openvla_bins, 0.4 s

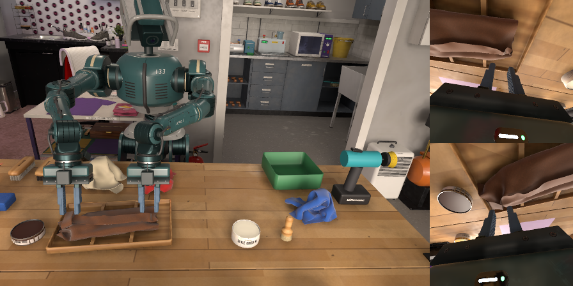R -387 178 788, -1 100 9, 99 0 15, 25. L -182 179 818, -3 99 17, 99 1 10, 27. Base. Camera 604, 6 -90 -43

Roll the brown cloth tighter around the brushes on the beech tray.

129 126 128 128 128 128 70 128 126 128 127 127 127 69 128 128 128
